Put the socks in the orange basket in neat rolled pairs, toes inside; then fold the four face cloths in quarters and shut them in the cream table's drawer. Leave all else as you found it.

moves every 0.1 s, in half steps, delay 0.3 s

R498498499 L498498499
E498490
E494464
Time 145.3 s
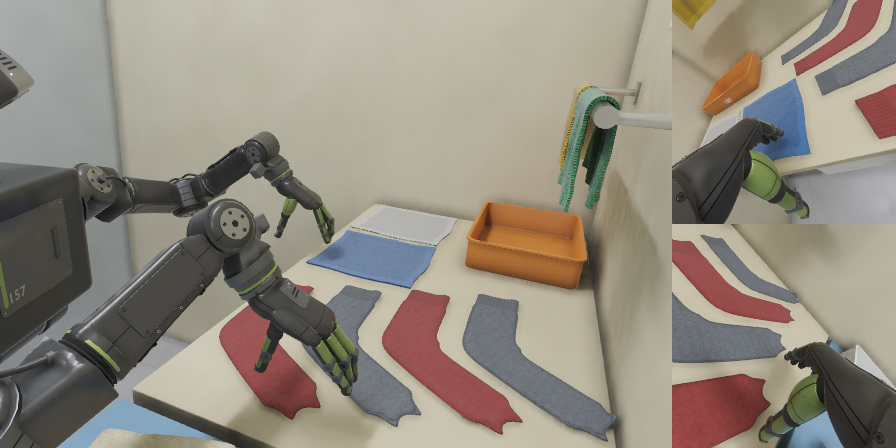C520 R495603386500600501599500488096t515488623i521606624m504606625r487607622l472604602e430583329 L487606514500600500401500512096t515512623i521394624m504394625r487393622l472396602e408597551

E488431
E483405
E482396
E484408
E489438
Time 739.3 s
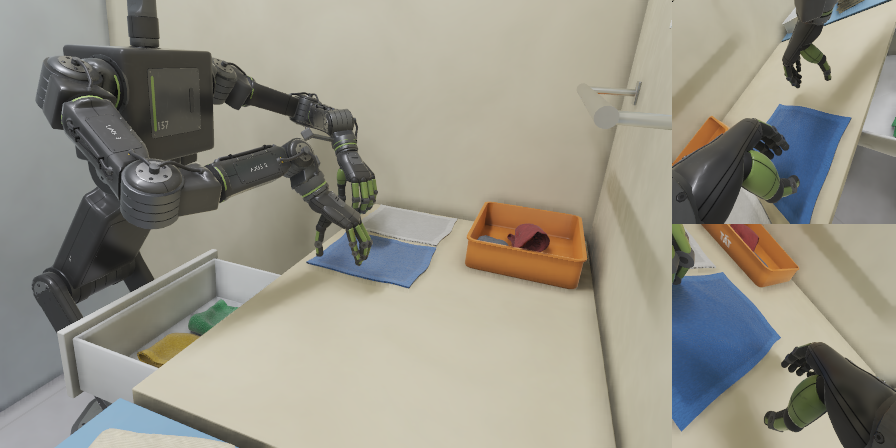C520 R511603488499600500598501478070t515504624i521589625m504589625r488590622l473590609e434560439 L518594539496600497444500583040t515480624i521425625m504426626r488425622l472424609e479547632

R522528530498512496500 L541496515499484503500
R515524524498510496500 L532494512498486501500
R509518516 L519494509
R504510509499504498500 L511496506500496500500
R502502504
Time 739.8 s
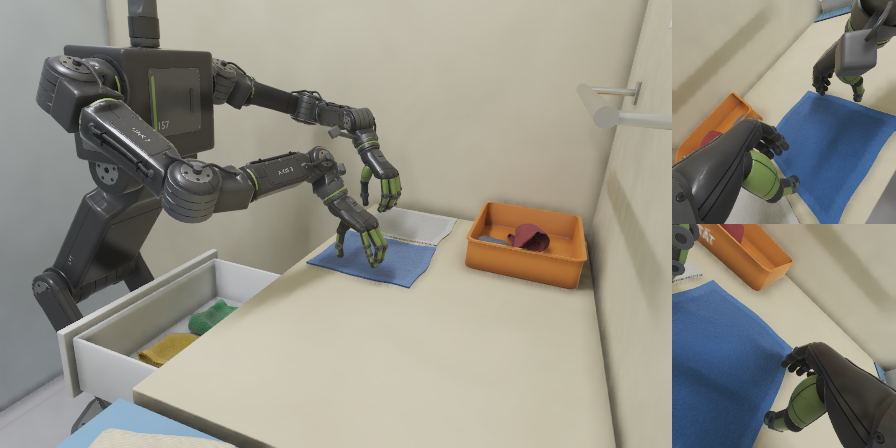C520 R520610499501600499593499463070t515504624i521589625m504589625r488590622l473590609e441563454 L532594545494600494430500571040t515480624i521425625m504426626r488425622l472424609e480545631

L499498498500498500500
hold
hold
hold
hold
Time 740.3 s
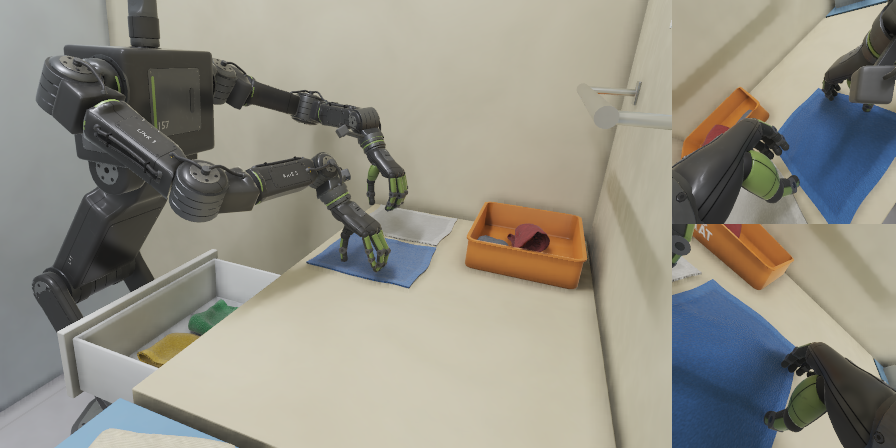C520 R521612501502600499592498460070t515504624i521589625m504589625r488590622l473590609e442564456 L535593546494600494427500569040t515480624i521425625m504426626r488425622l472424609e480545631

R497498497
R496498495 L497496497
hold
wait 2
R497502499e504494500
R497506499501500502500
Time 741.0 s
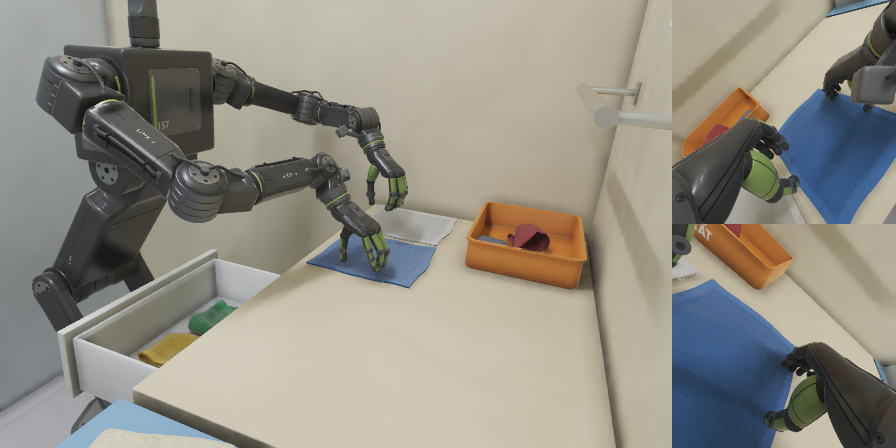C520 R521612501502600499592498460070t515504624i521589625m504589625r488590622l473590609e442564456 L535593546494600494427500569040t515480624i521425625m504426626r488425622l472424609e480546630

R498510496
R497514499503500501500
R497514499503500501500
R497510499501500502500
hold
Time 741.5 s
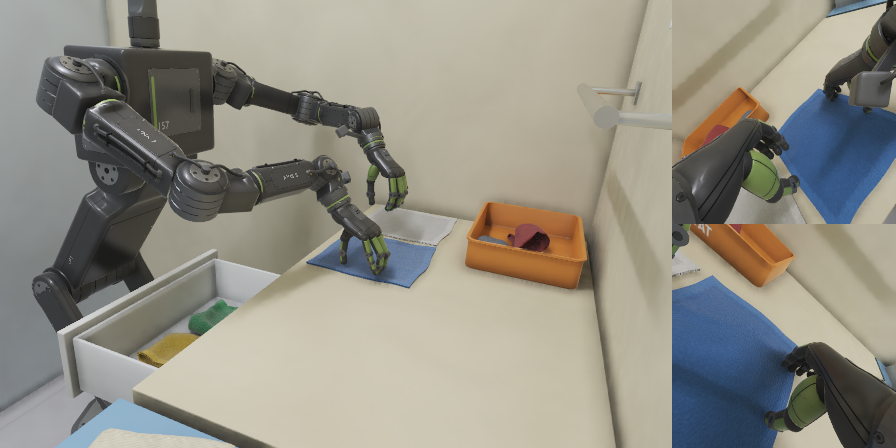C520 R521615500501600499592499460070t515504624i521589625m504589625r488590622l473590609e442563456 L535593546494600494427500569040t515480624i521425625m504426626r488425622l472424609e480546630

Ri500501500 L497498499
R497504499
hold
Rm500501500
R496504495 L500498496
R493504490t501501500 L502498490500498500500
R489504479 L507498482500496500500
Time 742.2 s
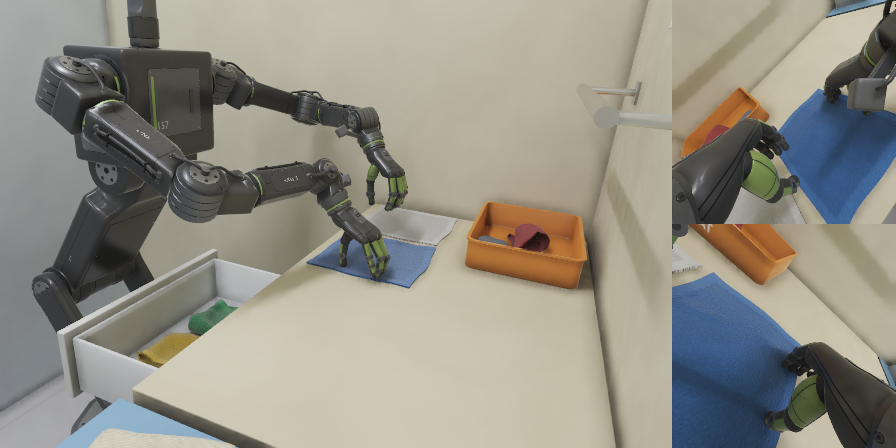C520 R521616501500600500592500460070t515504624i521589625m504589625r488590622l473590609e442564456 L535593546494600494427500569040t515480624i521425625m504426626r488425622l472424609e480546630

R483504470 L510500474500494500500
R479504461 L513502466500490500500
R477504458 L516502461499488503500
R478504455t499500501m500500501 L517500458499490503500
R478504455 L515500459500490500500
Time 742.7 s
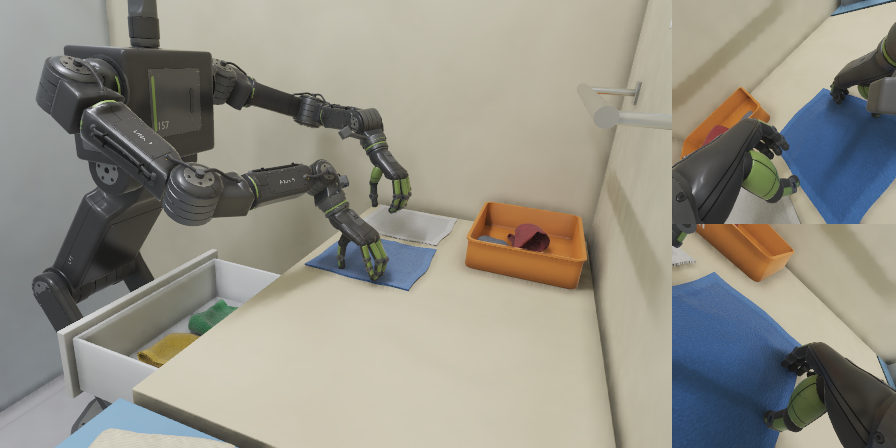C520 R519616496500600500592500460070t516505624i521590625m504590625r488590622l473590609e439565451 L538594541494600493424500565040t515480624i521425625m504426626r488425622l472424609e483548625

R477504453t498500500 L513502459500490500500
R476504454e477496462 L513502459498488501500
R476504454t499502500i500497500m500499500r500494500l500496500e478494464 L510502458498488501500
R477504453t500508500i500494500m500497499l500495500 L508502457500490500500
R477504453t500510500i500493500m500496499r500495500l500497500 L508502457500490500500
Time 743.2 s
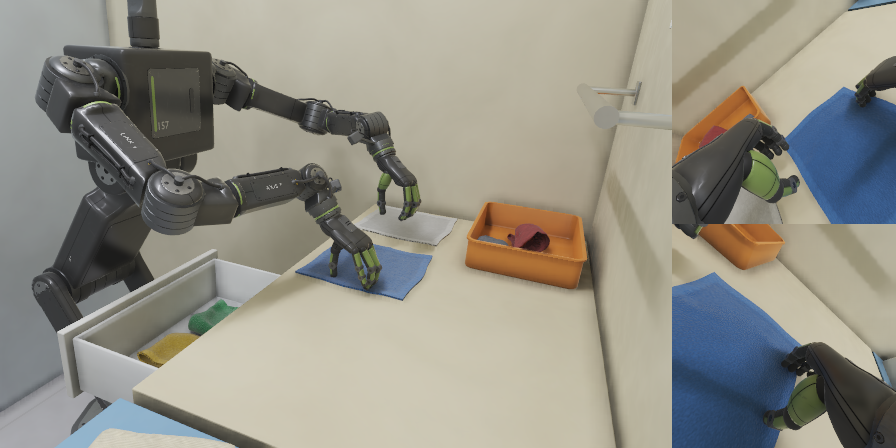C520 R515616485500600500592500460070t516505625i521590625m504590626r488590622l473590609e434565444 L542595531492599492419499558040t515480624i521425625m504426626r488425622l472424609e488550617

R476504454t500506500r500496500l499500499 L506502458501490502500
R476504456t499503500i500496500m500496501r500495500l499499498 L503504457501488502500
R478504455m500496501r500494500l499498498 L501504456500488500500
R478504455l499497498 L501504456500490500500
R476504456i500498500m500497500r500496500l499498499 L501504456500490500500
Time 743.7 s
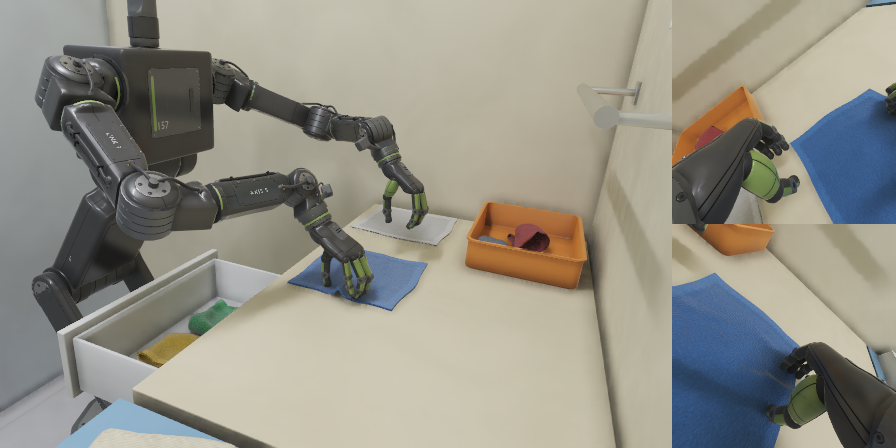C520 R509616473500600500592500460056t516513625i521582625m504585625r488581622l473581611e426564433 L545596518492599491413497549040t515480624i521425625m504426626r488425622l472424609e492553603

R478504459l500498500 L498502460500492500500
R481504467r500498500e480490478 L497502469500492500500
R486504478i500499500m500499500r500498500l500498500 L498502479
R491504484 L496500486500496500500
hold
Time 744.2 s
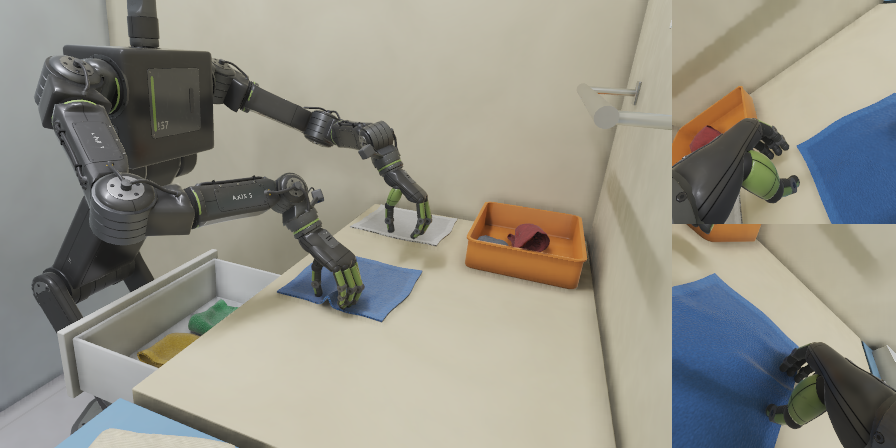C520 R505616463500600500592500460052t516513625i521580625m504580625r488576622l473577609e420563426 L545598508492599490409497541040t515480624i521425625m504426626r488425622l472424609e494555592

R494504496t499501500i500499500m500499500r500499500 L497498499
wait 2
Rt499499499i499500500m500501500r500501500l500501500
R495502498t499495500i500506501m500506501r500509500l500505501
Rt499490500i500511500m500511500r500515500l500513500
Rt500489500i500512500m500512500r500516500l501513499
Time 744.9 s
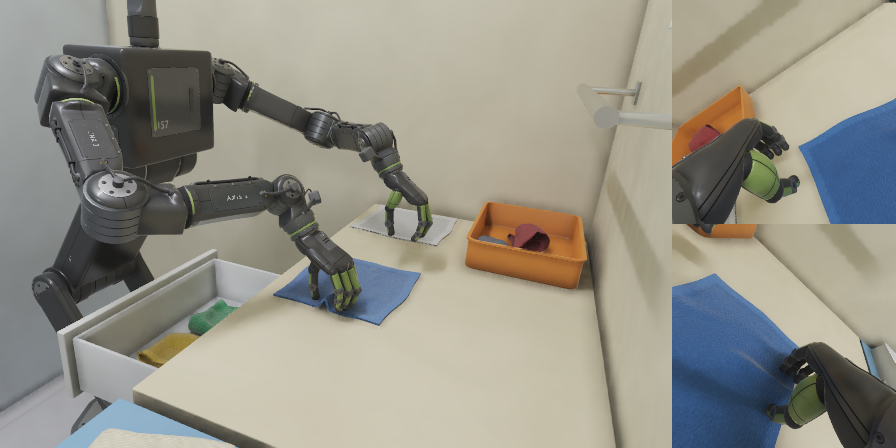C520 R504616461500600500592500460051t516513624i521579625m504579625r488574622l472576609e419562425 L545598506492599490408497539040t515480624i521425625m504426626r488425622l472424609e494555591

Rt500491500i500510499m499510500
Rt500493499i500507499m499506500l500505498
Rm500504500l499504499
Rm500504500
Rt500496500m500503500r500501500
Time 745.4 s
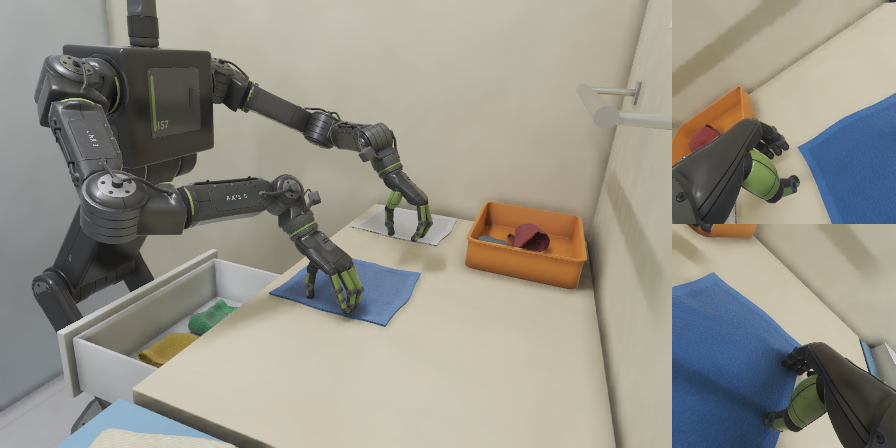C520 R504616461500600500592500460075t515502624i521592625m504592625r488592622l473591608e418562425 L545598506492599490408497539040t515480624i521425625m504426626r488425622l472424609e494555591

hold
Rt500497500i500501500
Ri500500501m500502501
R497500499t500499500
R497498499i500499500
Rt500505501i500498500m500499500r500495500l500496502
Rt500512501i500494501m500497500
Rt501518501i500491501m500495500
Rt501516500m500495500
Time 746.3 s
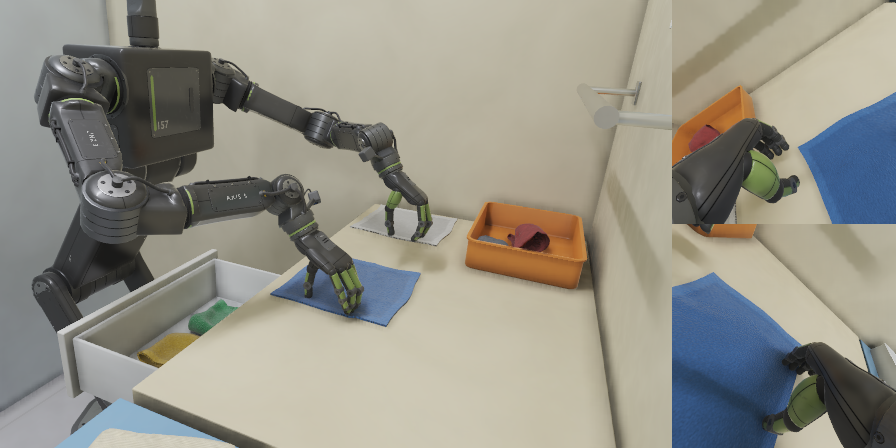C520 R504616461500600500592500460080t515499624i521594625m504594626r488593622l472594607e418562425 L545598506492599490408497539040t515480624i521425625m504426626r488425622l472424609e494555591

Rt500508500m500496500r500498500l500499500
Rt500502499i500496499m500495500r500494500l500495500
R498500501t500502499i500494499m500494500r500492500l500494500
R498490501t500510498i500491499m500492499r500492500l499495499 L497500497
R500476500t500514497i500489499m500492499r500493500l499495498 L498502494
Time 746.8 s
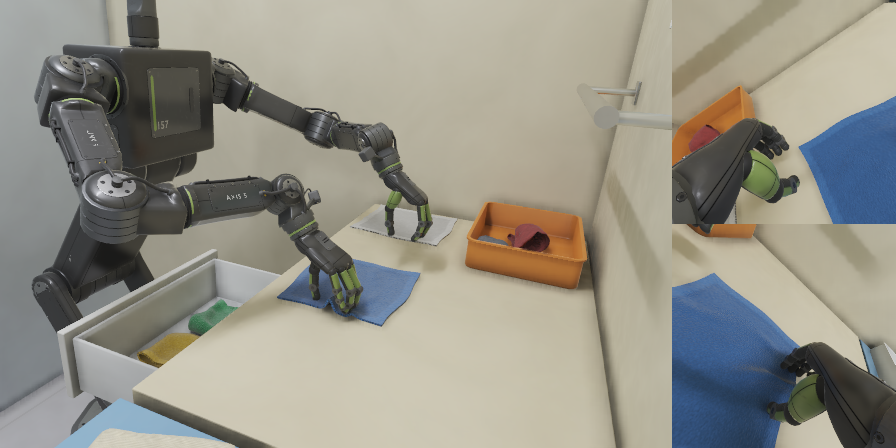C520 R504616461500600500592500460055t516517625i521586626m504588625r488587622l473587610e418562425 L545598506492599490408497539040t515480624i521425625m504426626r488425622l472424609e494555591

R507464497504500498500t501513497i500490499m500492499r500494500l500495499 L495504489
R516458491506500499500t501510498i500491499m500492500r500493500l500494500 L494504487
R524458485508500499500t499490502i500502501m500498501r500499500l500499500 L494506485
R531462482510500498500 L494506485
R540468476510500498500l500502500 L493506483e504498483
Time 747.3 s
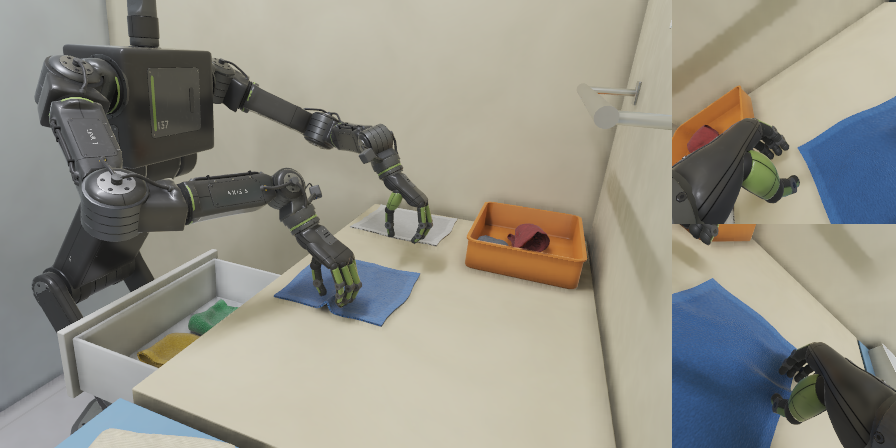C520 R505612460500600501592500460030t516530622i521572625m504577624r488576622l472577609e419561424 L544599505492599490408497539040t515480624i521425625m504426626r488425622l472424609e494555589

R541474474510500498500 L494504487
R523486483 L497500493500500500500
hold
hold
R507498497 L503500497
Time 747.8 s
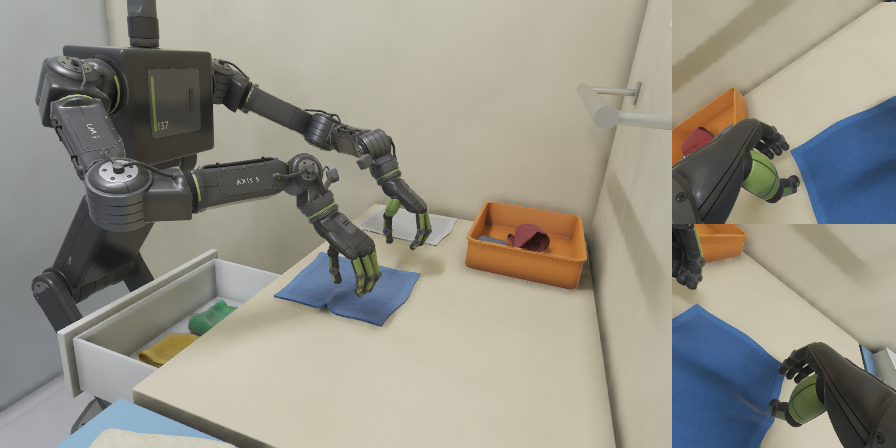C520 R515603455501600510592503460039t515520624i521574626m504575625r488575622l472577609e422556424 L543601500492599490408497539040t515480624i521425625m504426626r488425622l472424609e494556586

R520500491 L511506491
R535504485502500499500 L521514482
R544510481 L525518478
R543516479 L523522477499500498500
R537518484501500497500 L518524481
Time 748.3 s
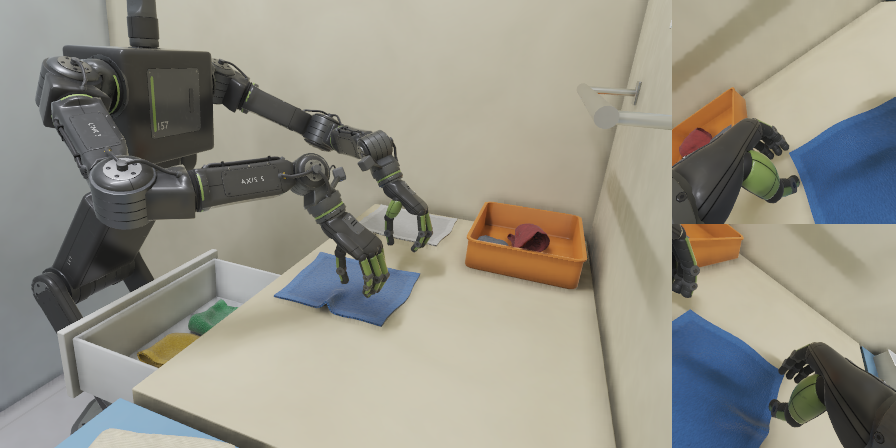C520 R518603453501599510592503460040t515520624i521574626m504575625r488575622l472577609e425556426 L545602499492599490408496540040t515480624i521425625m504426626r488425622l472424609e494556582

R526522489 L512526488
R517526493501500497500 L509528492
R507530495 L505532496
R502530499 L500532500
R498526501 L496526502
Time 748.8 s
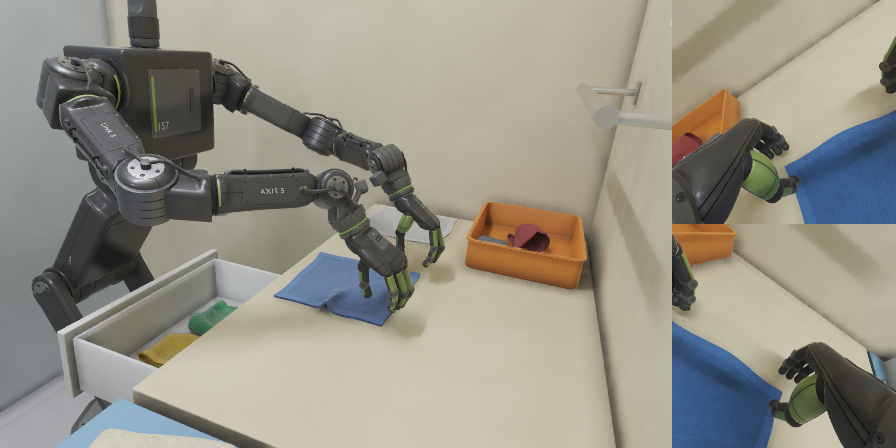C520 R528609449502599512592503460040t515520624i521574626m504575625r488575622l472577609e430557432 L551609494492599490408497540040t515480624i521425625m504426626r488425622l472424609e493558575

R498520501 L496516502
R498510501 L498506501
hold
hold
hold
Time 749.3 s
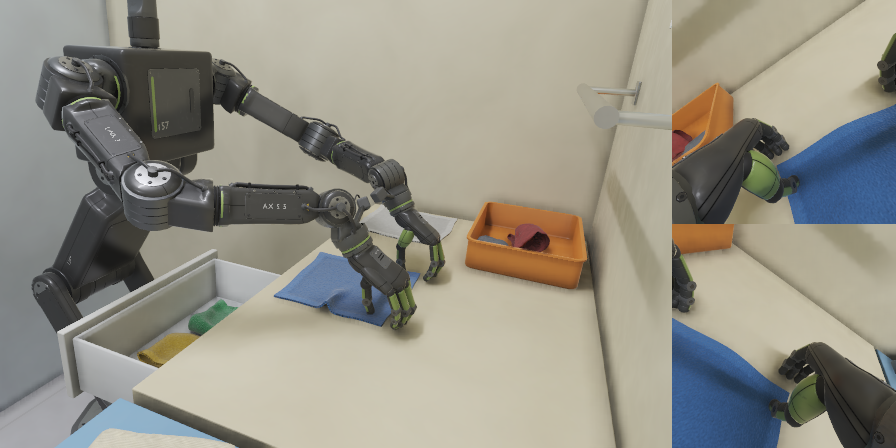C520 R529616448502599512592503460040t515520624i521574626m504574625r488575622l472577609e430560434 L551617493493599490408497540040t515480624i521425625m504426626r488425622l472424609e491560573

hold
Rt500499501
L499500503
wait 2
R493500503t500506500i500494500m500495500r500494500l500496500 L493500505t500495500i500505500m499505500r500506500l500506500
R489500505501500502500 L490500507m500505500
R487500506t500506500i500494500m500495500r500494499l500495500 L487500506501500502500t500495500i500505500m500505500r500506500l500505500
R491500504t500506500i500494500m500495500r500494499l500495500 L491498504t499496500i500505500m500505500r500506500l500505500
R492500501501500502500t500505500i500494500m500495500r500495500l500495500 L493498503501500502500t499497500i500505500m500505500r500506500l500505500
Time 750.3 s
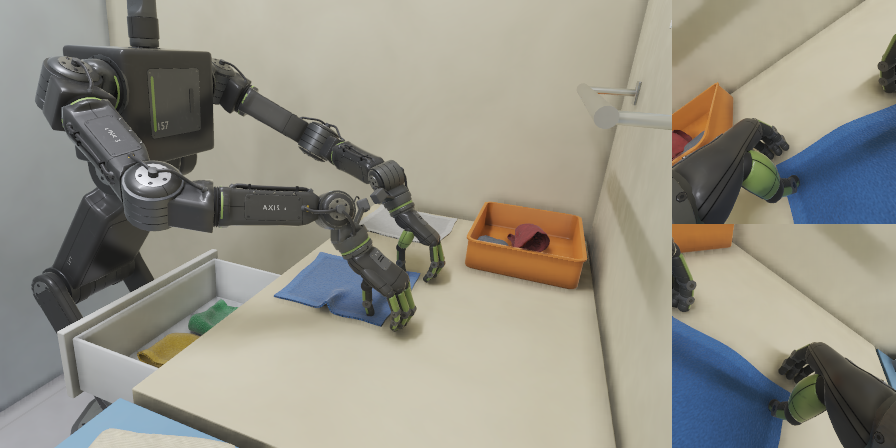C520 R529616449502599512592502460037t515521625i521573626m504573625r488573622l472576609e430560433 L551617494493599490408497540038t515479624i521427625m504427625r488427622l472425609e491560574

R492500501t500505500i500494500m500495500r500496500l500495500 L493498503501500502500t499497500i500506500m500505500r500506500l500505500
R493500503501500502500t500506500i500494500m500495500r500495500l500494500 L491498504501500502500t500496500i500506500m500505500r500506500l501505500
R491500504501500502500t500506500i500494500m500495500r500495500l500494500 L491498504501500502500i500506500m500505500r500506500l501505500
R491500504502500504500t500506499i500493499m500495500r500495500l500494500 L493498503502500504500t500496500i500506500m500505500r500506499l500505500
R493502503t500507499i500493499m500495500r500495500l500494500 L494498502t500496500i500506500m500505500r500506499l500505500
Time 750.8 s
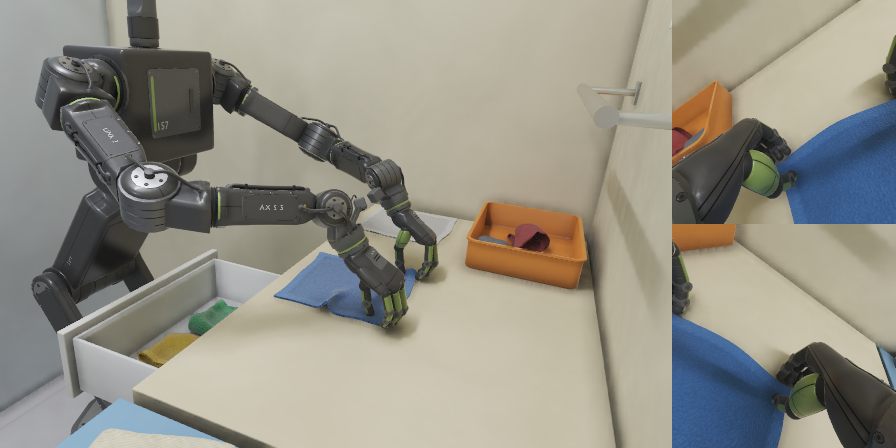C520 R527616449501599513592504460017t515531625i521562626m504564625r488563621l472567609e429560432 L549617495491599491408496540020t515472624i521436626m504436625r488438622l472435609e491561575

R496500502501500502500i500494500m500495500r500495500l500494500 L496498502501500502500t500496500i500506499m500504500r500505500l500505500
R496500502t500505500i500495500m500495500r500495500l500494500 Lt500496500i500506499m500505500r500504500l500505500
Rt500506500i500493499m500495500r500495500l501494500 Lt500496500i500506500m500505500r500505500l500505500
Rt500502500i500495499m500494500r500495500l501494500 Lt499495500m500505500r500505500l500505500
Rt500502499i499496499m500493499r500495500l500495500 Lt500494500i500506499m500505500l500505500
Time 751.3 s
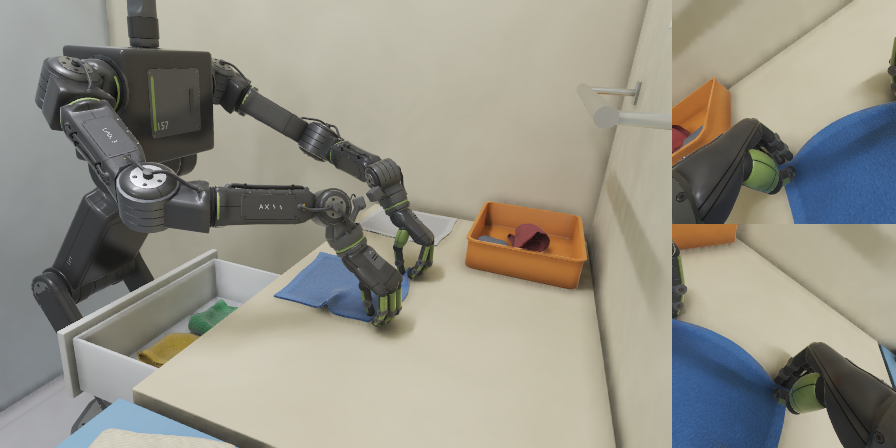C520 R526616450499599514592507460004t515537625i521554626m504556626r488555622l472557610e429560432 L548617495489599492408493540006t516466624i521446625m504444625r488447622l472443609e491561575

Rm500493499r500496500 Lt500492499m500506499l500504500
Rt501512497i499492497m500497498 Lt500492498i500506498m500502499
Rt501519494i499489496m500497497 Lt500485495i499510496m500504497
Rt502524492i499486495m501495497 Lt501479493i498514495m501506497
Rm501494497 Lt501478492m501507497
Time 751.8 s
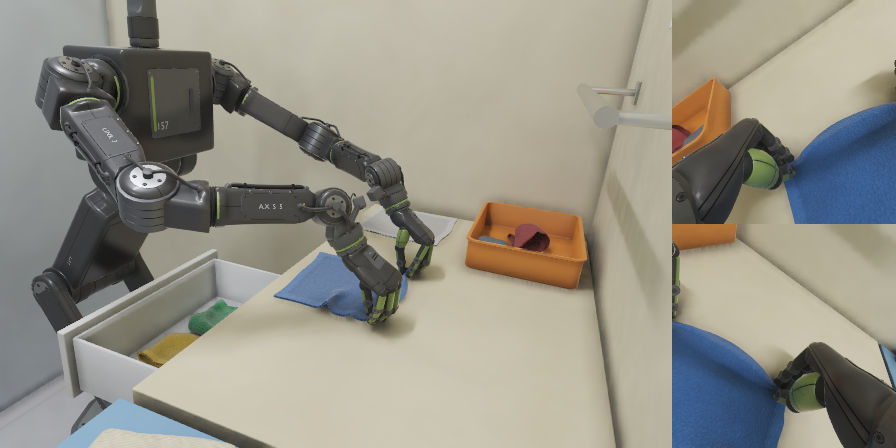C520 R526616450499599514592507460002t515535626i521553626m504551627r488548622l472549610e429560432 L548617495489599492408493540002t516465626i521448626m504449626r488453622l472451609e492560575

Li499514494
Rt502523492
hold
R498496501 L496494502
R498490501499500498500m500493496e500492496 L496488502499500498500
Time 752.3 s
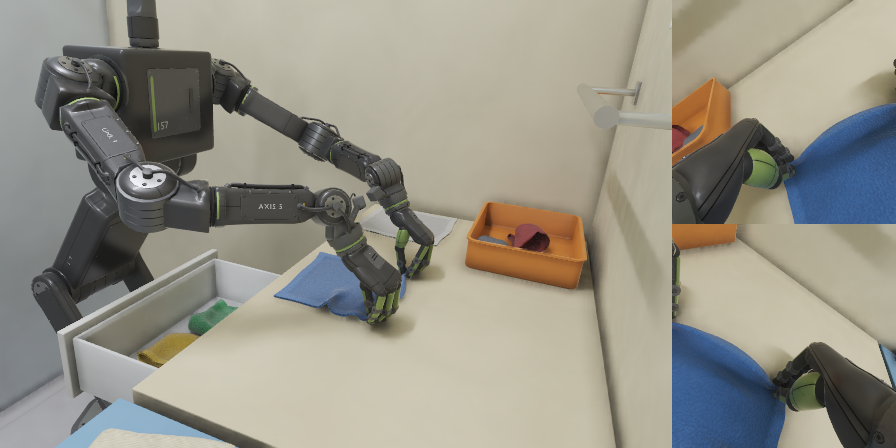C520 R525616450498599514592507460000t515538626i524552626m504552626r488547622l472549610e429560432 L548617495489599492408493540000t516464625i523448626m504449626r488453622l472451609e491560575

R496478502498500494500 L493476505498500494500
R493464503496500491500 L490462507496500491500
R485454506495500489500 L482454510493500490500e505490533
R480450509494500487500 L476450510494500487500e505490537
R474448511493500483500 L469448514493500483500e501496543
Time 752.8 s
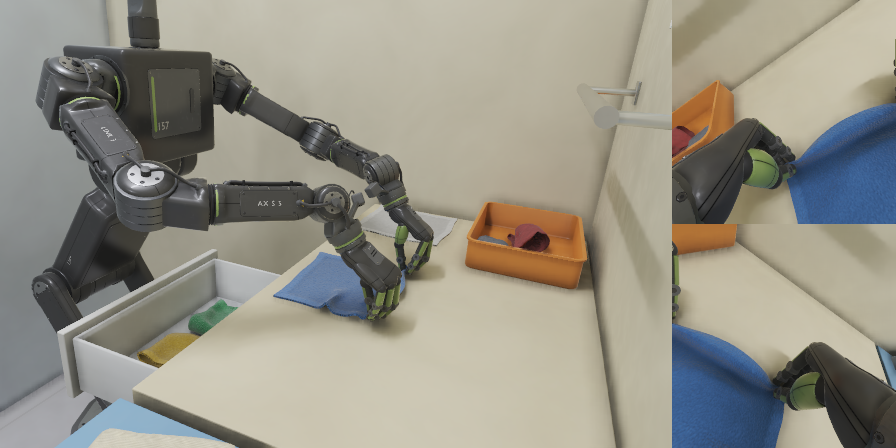C520 R525612450502599512592503460000t514538625i524552626m503553626r488547622l472549610e428559430 L547612496492599491408497540000t517464625i523448626m504449626r488453622l472451609e492560579

R467450514492500482500 L461450517492500482500
R460458518491500480500 L459458520492500482500
R456470519491500480500 L455468522492500482500
R454480520491498480500 L449478524491500480500
R453486523491498480500 L445484524490500478500
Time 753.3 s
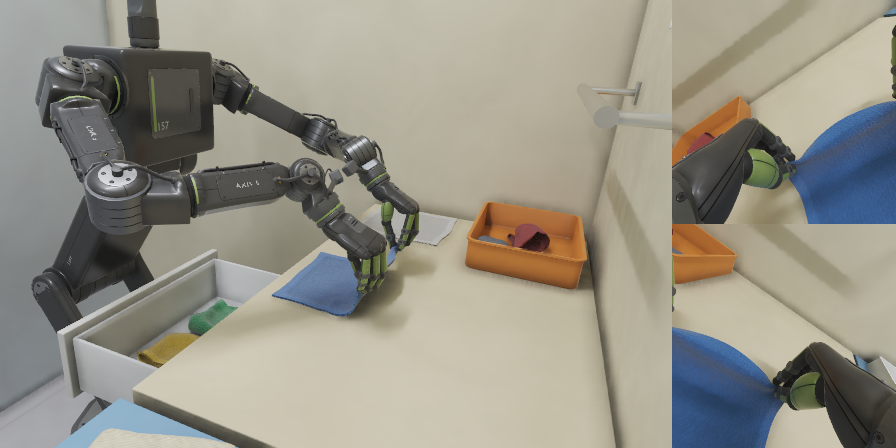C520 R520600453516599506591488460000t514538625i524553626m503553626r488547622l472549610e421558424 L540601499506599484409511539000t517464625i523448626m504449626r488453622l472451609e492559589

R449492524491500480500t503522492 L443488525491500480500
R445494524489500481500e463516490 L441492526491500480500e478518540
R445500524489500481500 L443500525491500480500e476520539
R448508525491500480500 L445508524491500480500e471524534
R449518522492500482500 L446516526491500480500e468528531
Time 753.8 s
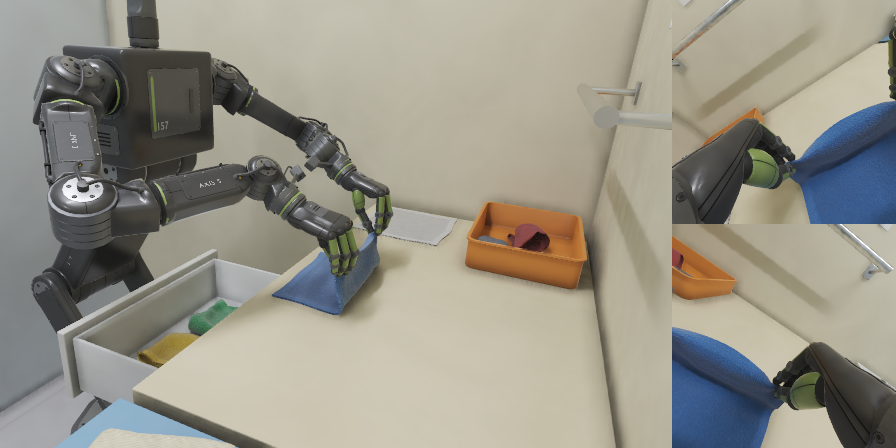C520 R506596458536593497586466463000t514539625i524553626m503553626r488547622l472549610e408563419 L526596505526593476414534537000t517463625i523448626m504450626r488453622l472451609e486565603

R450524522492498482500 L447522523491500480500
R452530521492498482500 L450528522492500482500
R457530521492500482500 L456530519493500483500
R463528516494500485500 L463528516494500485500i496515494
R473526514495500489500 L471526513495500489500
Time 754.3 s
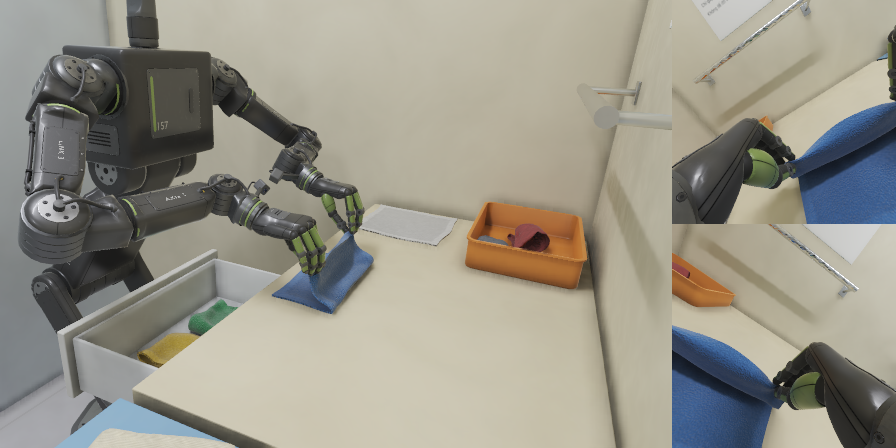C520 R494600463551586492579450466000t514539625i524553626m503553626r488547622l472549610e399569419 L513599511541586469421550534000t517463625i524448626m504450626r488453622l472451609e479570610

R482518508497500493500 L482518508497500493500
R489512505 L492512506
L494506502499500498500
hold
R498498501 L498498501
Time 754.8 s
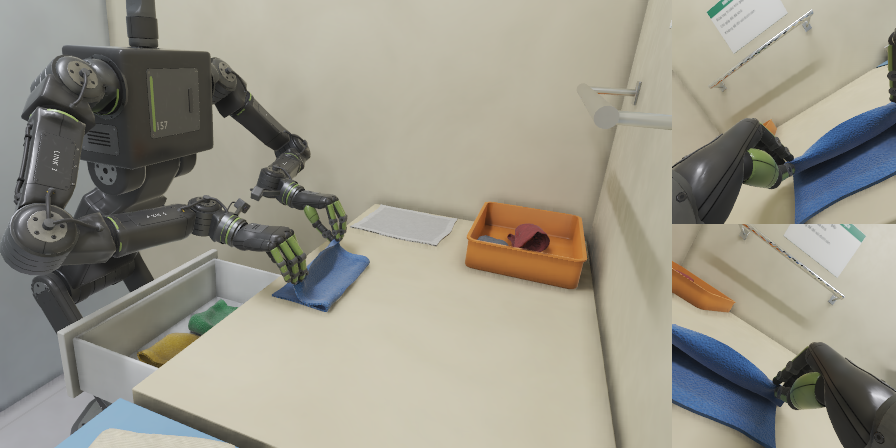C520 R487606467560579488573440468000t514539625i524553626m503553626r488547622l472549610e391576421 L506606514550580465427560532000t515462625i520447626m504450626r488453622l472451609e471577615

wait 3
R494502502498500496500 L494502502499500498500
R489508505498500494500 L489508505498500496500
R485514506498500494500 L483514507498500494500
R485518506498500494500e493506503 L482516510497498493500e491508504
R485520506495500493500 L484520509497498493500
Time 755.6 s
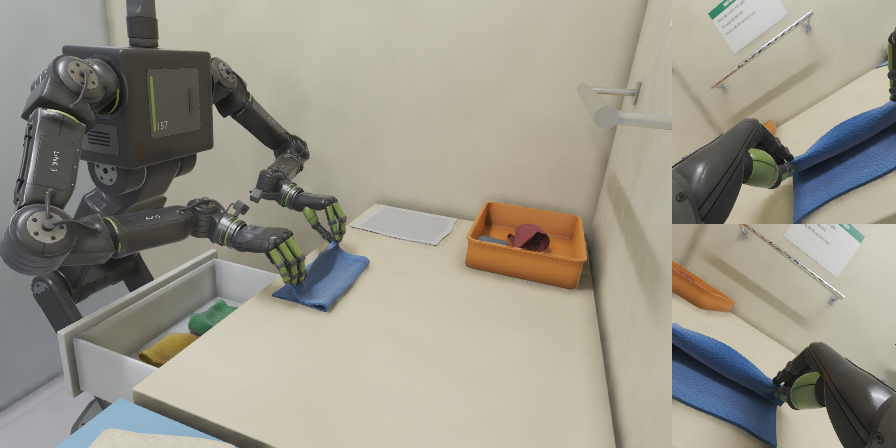C520 R487607467560579487573439468000t514539625i524553626m503553626r488547622l472549610e390576422 L505607514550579465427561532000t515462625i520447626m504450626r488453622l472451609e470577615

R486520504495500493500 L487520506498500494500
R489518505498500494500 L488518503498500494500
R491514504498500496500 L491514504498500494500
R494506502
L498500501
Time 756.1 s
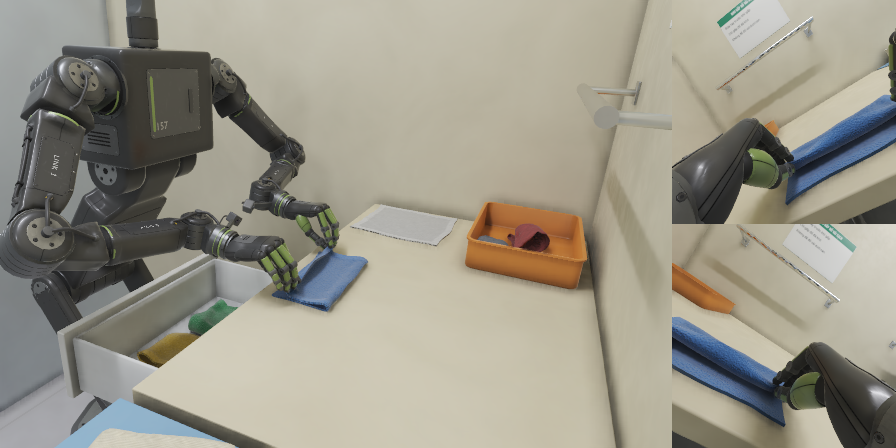C520 R483612468565575485569434470000t514539625i524553626m503553626r488547622l472549610e387579424 L501612516555575463431566530000t515462625i520447626m504450626r488453622l472451609e467580616

hold
L498498501
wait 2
R500494500t503519493i496488495m501494497r500501500l500502500 L500494500t501483493i500513495m500503497r500499500l500499500
R502490499t502507496i498497498m501501498r499508500l499506500 L502490499t500493497i500503498m500496499r499492501l499494500
R502490499t502494499i499509500m501508499r500512500l499517501 L503490501t499504499i500490500m500489499r499483502l499487501
R500492500t502490500i499513500m501510499r500516501l500513500 L503492501t499508500i499487500m500487500r500488500l500487500
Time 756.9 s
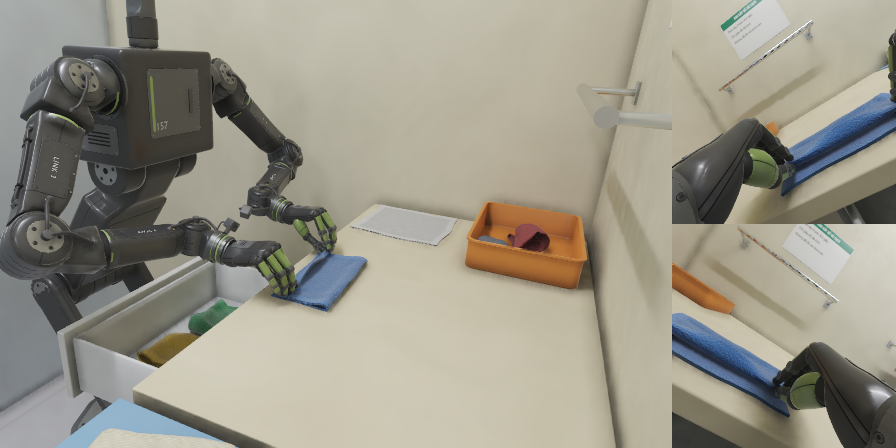C520 R483614469565574484568433470000t514539625i524553626m503553626r488547622l472549610e386580424 L500614516556574462432567529000t515462625i521447626m504450626r488453622l472451609e466581616

R500492500t501489501i498511499m500509500r500509500 L500492500t500510501i500489499m500489501r501492499
R500494500t500494500i499504499m500504500r500505500l501504499 Lt500506500i500496499m500495500r500496499l501494499
Lt500502500m500499500
Li500501500r500499500
R493498503i500499500 L493498503
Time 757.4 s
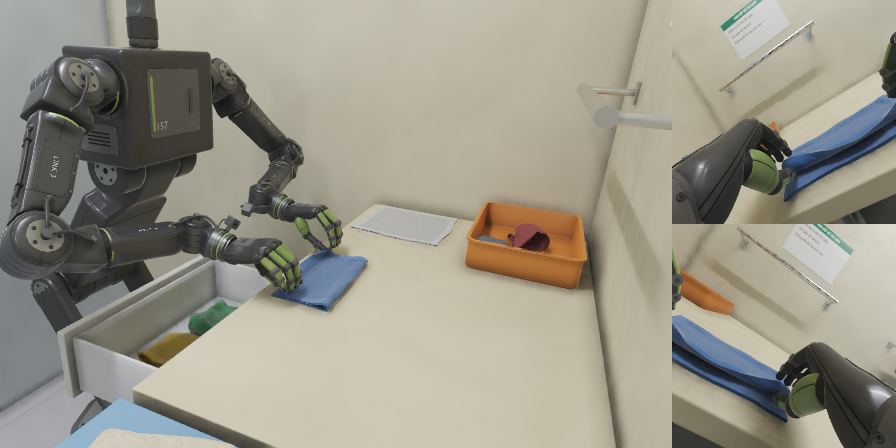C520 R483612468565574484568433470020t515530625i521565626m504564625r487563622l472564610e387579424 L501612516556574463432567529020t515470625i521435626m504435625r488437622l472437609e466580617

R485498506 L485498506
R476496510 L478496510
R471496513 L472496512
R472494512 L472496512
R480492509 L480492509
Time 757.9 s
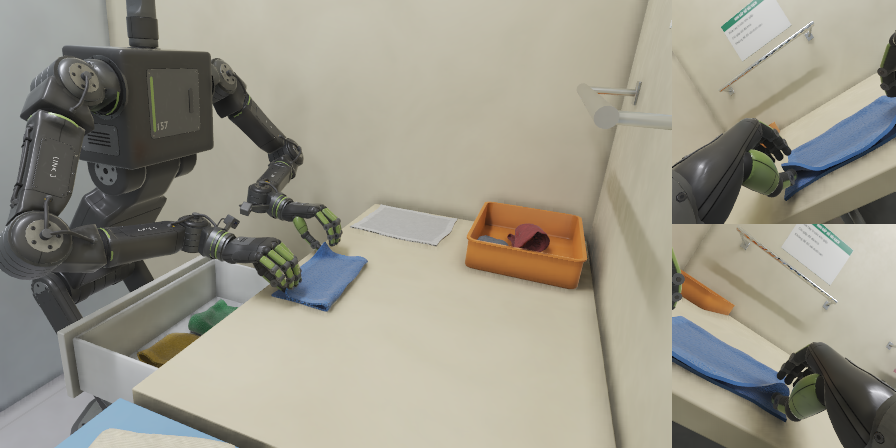C520 R482612469565574484568433470020t515529624i521564625m504565625r487564622l472567609e385580424 L500612517556574462432567529021t515471624i521436625m504435625r488435622l472434609e465581617

R485488506 L485486506
R489482505e499492494 L489480505
R491472504e503490492 L491472504
R495466504 L493468503
R496472502 L494472502
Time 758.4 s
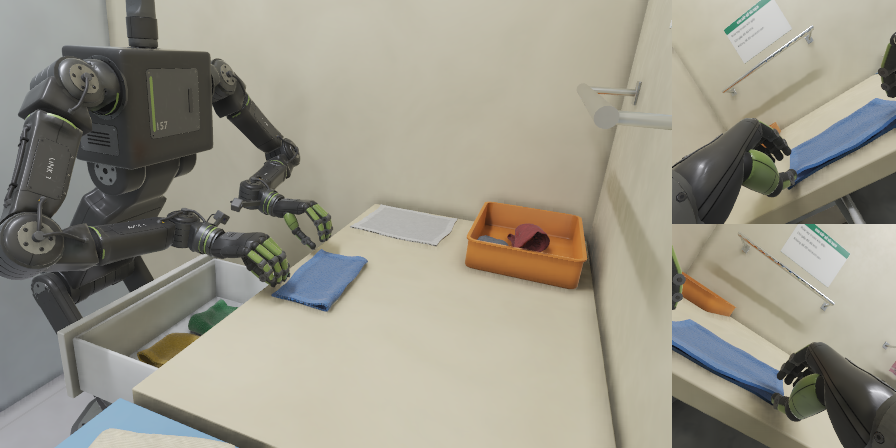C520 R476610471565574484568433470020t515529624i521564625m504565625r487564622l472567609e383580423 L494610519556574462432567529021t515471624i521436625m504435625r488435622l472434609e464581620

R498478501 L498478501e511492500
R498486501 L498488501
hold
hold
hold
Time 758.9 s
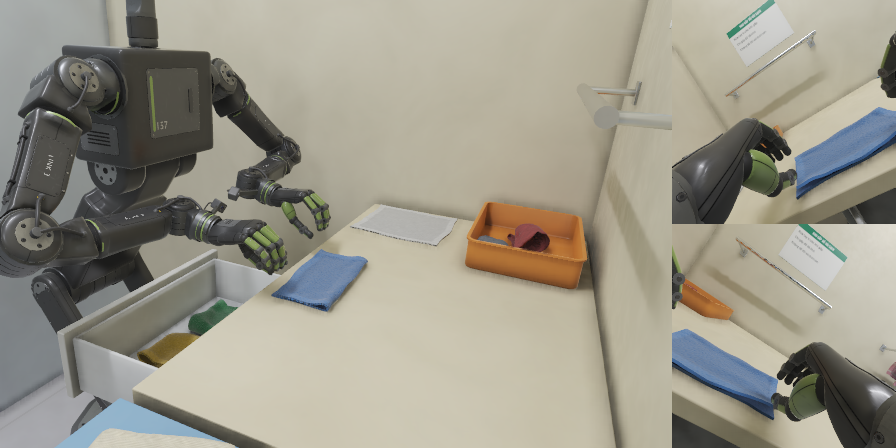C520 R475604472565574484568433470020t515529624i521564625m504565625r487564622l472567609e383578422 L493604519556574462432567529021t515471624i521436625m504435625r488435622l472434609e465579620

hold
hold
R501500502
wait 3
R500498500500498500500t500490500i500510500m500510500r500510500l500510500 L501496502501500502500t500507500i500493500m500493500r500492500l500492500
R500496500501498502500 L504496505
R504494500500496504500 L510494509503500503500
